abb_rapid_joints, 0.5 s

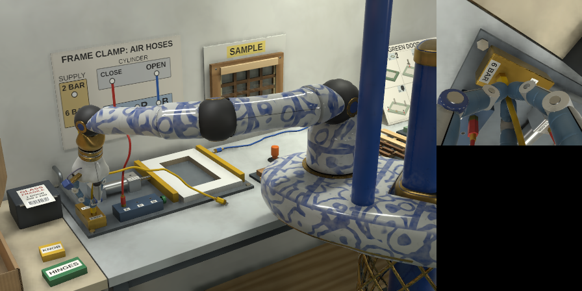R joints -66 85 -79 65 73 69 30, 608 310 883, 23 -11 -97, 87 -43 25, 4, tips 0 -10 146, 6 2 146, -12 6 147. Torso joints 582. Base. Camera -359 1292 1587, 47 -80 -38, -87 -50 -2
MoveAbsJ [-65.7,84.8,-78.5,64.8,72.8,69.0,30.4], vmax, fine, tool0;
g_MoveTo 3.8;
Set_thumb [0.0,-9.7,145.6];
Set_index [6.4,2.2,146.5];
Set_middle [-11.9,5.9,146.6];
Set_torso [582.4];
Set_base [0.0,0.0,0.0];

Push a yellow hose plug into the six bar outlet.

MoveAbsJ [-65.7,84.7,-78.6,64.9,72.8,69.1,30.3], vmax, fine, tool0;
g_MoveTo 25.1;
Set_thumb [0.0,-19.6,146.6];
Set_index [17.5,10.4,146.8];
Set_middle [-18.9,10.9,146.5];
